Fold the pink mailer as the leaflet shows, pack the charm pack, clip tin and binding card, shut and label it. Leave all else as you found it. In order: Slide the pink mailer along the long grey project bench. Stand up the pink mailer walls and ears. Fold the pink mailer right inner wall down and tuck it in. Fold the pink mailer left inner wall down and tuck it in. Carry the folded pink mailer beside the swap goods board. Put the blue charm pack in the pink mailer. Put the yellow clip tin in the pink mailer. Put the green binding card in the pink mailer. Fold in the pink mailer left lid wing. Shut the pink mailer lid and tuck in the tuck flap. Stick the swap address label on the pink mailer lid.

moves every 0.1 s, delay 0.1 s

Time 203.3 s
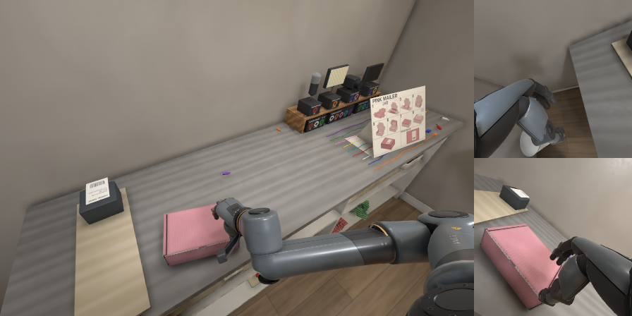C540 R493632330491598515443483580063t517507623i527587624m506586625r484587621e604583295 L324624286528594481577466446051t516487623i527419625m506419625r484419621e375543209

R511492505498488499500
R508494503498492500500
hold
hold
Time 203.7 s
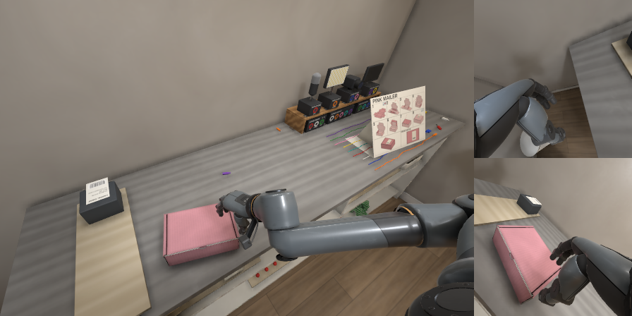C540 R496629331490599510430486570063t517507623i527587624m506586625r484587621e608574294 L324624286528594481577466446051t516487623i527419625m506419625r484419621e375543209

R500500500500500500500
hold
B500500498
R500500500 B502500489
B504500474
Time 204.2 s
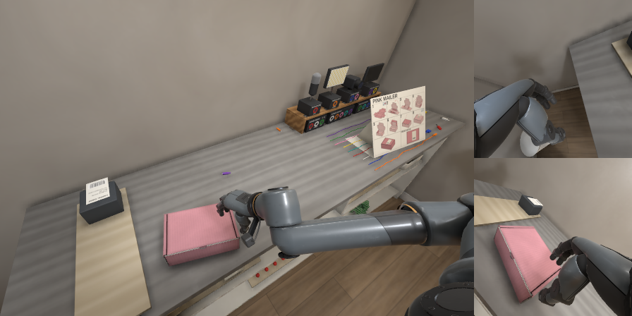C540 R497629331490599510430486570063t517507623i527587624m506586625r484587621e609574294 L324624286528594481577466446051t516487623i527419625m506419625r484419621e375542210

R501501501 L501500502 B507500457
B508500443
R502501502 L502499503 B510499433
L502499502 B511499428
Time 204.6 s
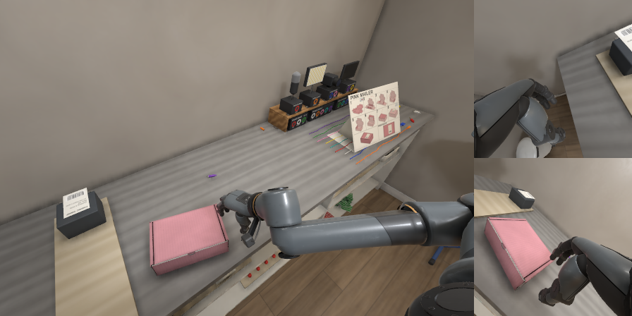C541 R497630331490599510430486570063t517507623i527587624m506586625r484587621e611574292 L324624286528594481577466446051t516487623i527419625m506419625r484419621e375543213

B511499427
B511499431
B510499437
B508499448
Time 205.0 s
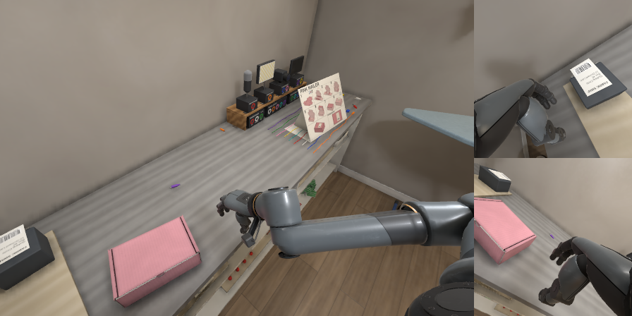C541 R497630332490599510430486570063t517507623i527587624m506586625r484587621e610574292 L324624287528594481577466446051t516487623i527419625m506419625r484419621e375543213

L500500499 B506500461
L499500497 B504500477
hold
R498499499 L498500497
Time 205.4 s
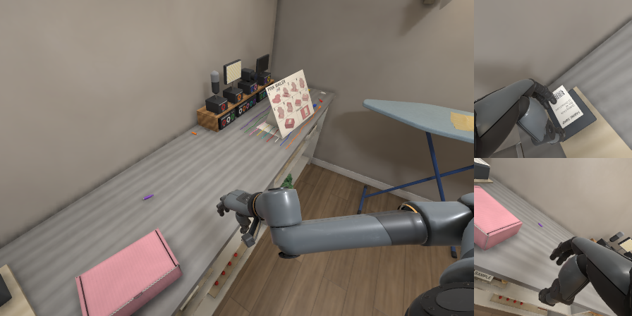C541 R497630331490599510430486570063t517507623i527587624m506586625r484587621e608574294 L324624286528594480577466446051t516487623i527419625m506419625r484419621e375543209

hold
hold
hold
hold
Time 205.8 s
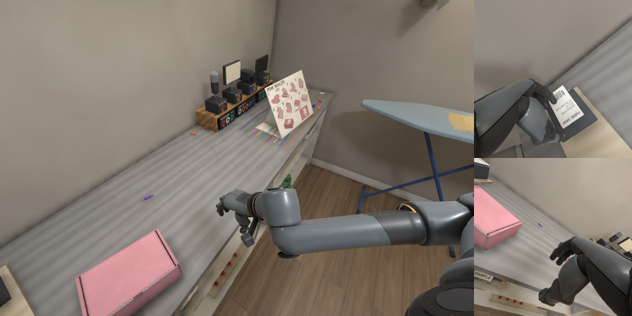C540 R497629332490599510430486570063t517507623i527587624m506586625r484587621e608574295 L324624286528594481577466446051t516487623i527419625m506419625r484419621e375543209

hold
hold
L493504506
L486508513499500499500
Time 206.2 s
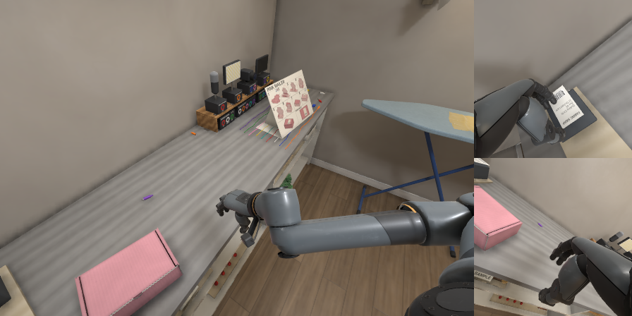C540 R496629332490599510430486570063t517507623i527587624m506586625r484587621e608574295 L323624286528594481577466446051t516487623i527419625m506419625r484419621e375544210

L477514522498500498500
L472518527498500497500
L476517524498500498500
L483511517499500499500
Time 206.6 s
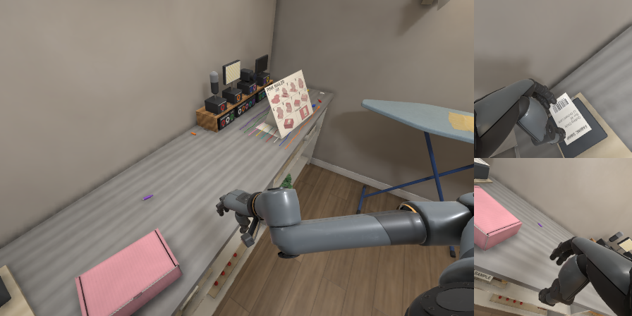C541 R497629332490599510430486570063t517507623i527587624m506586625r484587621e608574294 L314630295532592479576461447051t516487623i527419625m506419625r484419621e374559227

L491505508
L498501502
L500499499
hold
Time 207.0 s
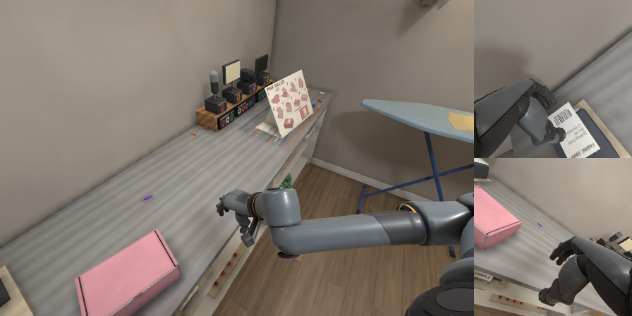C540 R496629332490599510430486570063t517507623i527587624m506586625r484587621e608574294 L310632299532592478576461447051t516487623i527419625m506419625r484419621e374562232

R499500500 L499501499
L499506500
L498512500
L498518501
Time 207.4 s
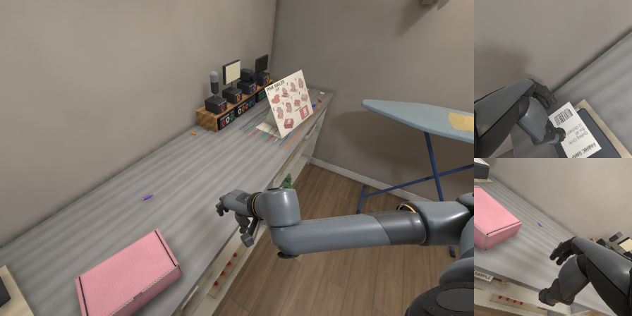C541 R496629331490599510430486570063t517507623i527587624m506586625r484587621e608574295 L310633298532592478576461448051t516487623i527419625m506419625r484419621e375564233

R501500500 L498522501
L499523501
L500520500
R500500500 L503515498
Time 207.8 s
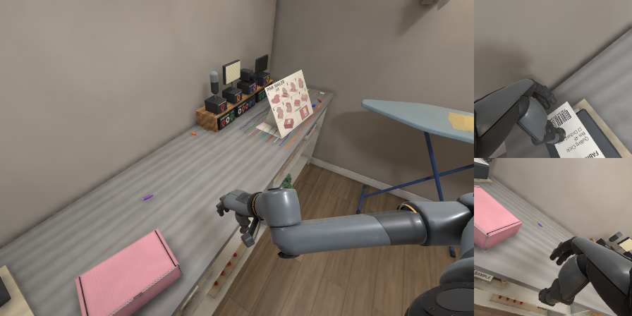C541 R497629332490599510430486570063t517507623i527587624m506586625r484587621e608574294 L309642299532592478576461447051t516487623i527419625m506419625r484419621e377568237

L506510495
L508504494
L509501493
L508499494
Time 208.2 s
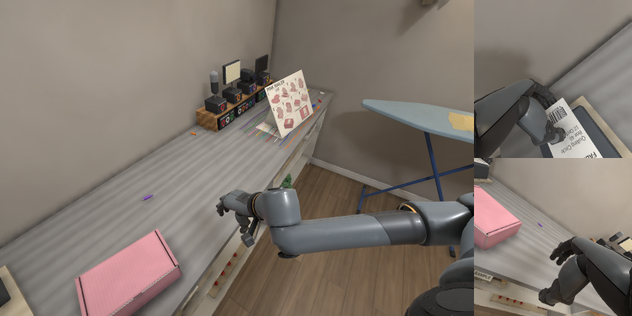C540 R497630332490599510430486570063t517507623i527587624m506586625r484587621e608574294 L312646297532592478576461447051t516487623i527419625m506419625r484419621e375568231

L506499496
L504500498
hold
hold
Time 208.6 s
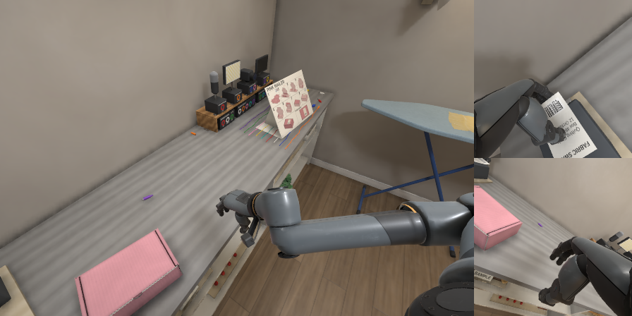C541 R497630332490599510430486570063t517507623i527587624m506586625r484587621e608574294 L314646295532592478576461447051t516487623i527419625m506419625r484419621e375567228

hold
hold
L499499500t501496500i500503500m500503500r500503500
L498499501t501494500i500505500m500505500r500505500
L496498501m500505500
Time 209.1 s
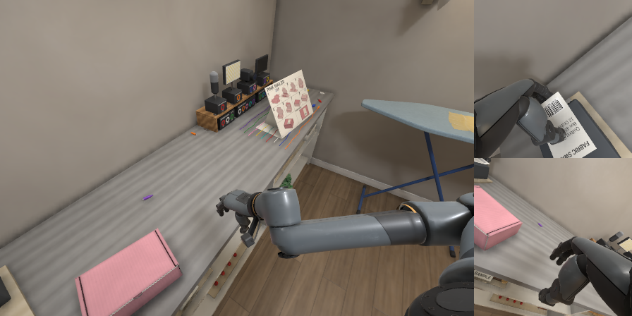C540 R497629332490599510430486570063t517507623i527587624m506586625r484587621e608574294 L314646295532592478576461448048t517485623i527420625m506421625r484420621e375567229

L495498501t500496500i499505500m500505500r500505500
L495497500t500497500i499506500m500505500r500505500
L496497500t500497500i499506500m500505500r500505500
L496497500t500497500i499506500m500505500r500505500
